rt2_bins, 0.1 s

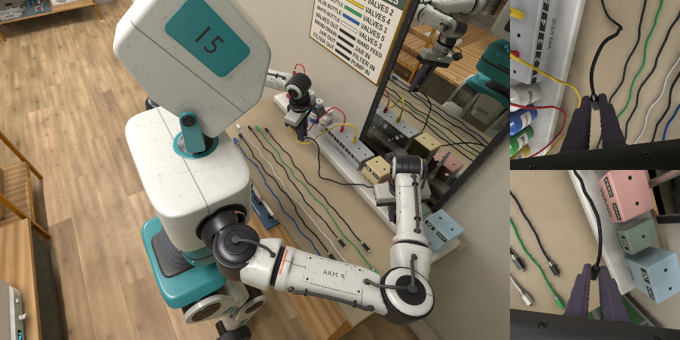R 558 -274 145, 26 -8 -96, 82 -51 26, 13. L 506 154 143, 22 5 -97, -88 -42 -22, 13. Base. Camera -33 -473 942, 29 55 -78, 88 -48 -1

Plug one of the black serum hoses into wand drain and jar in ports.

0 130 121 132 138 121 122 255 128 109 130 118 122 134 254 128 128 128
